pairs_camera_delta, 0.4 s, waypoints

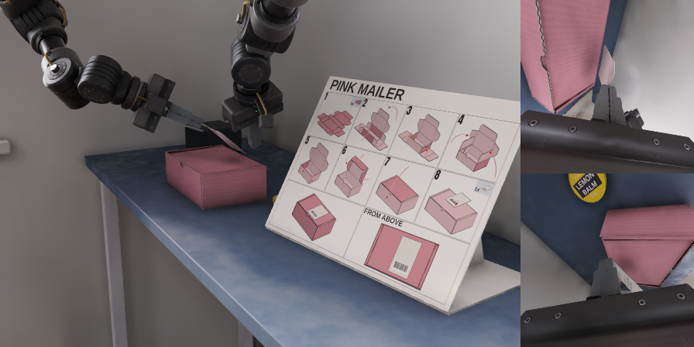R -12 -67 1333, 2 65 76, -85 41 -33, 0. L -133 -107 1359, 87 38 32, 41 -91 -3, 0. Base. Camera 406, -1 -97 -26

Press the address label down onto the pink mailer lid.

R: position x=-20 y=-9 z=+48 | L: position x=+2 y=+26 z=+8 grip=+1 | base forward=+0 left=+0 turn_left=+0.0
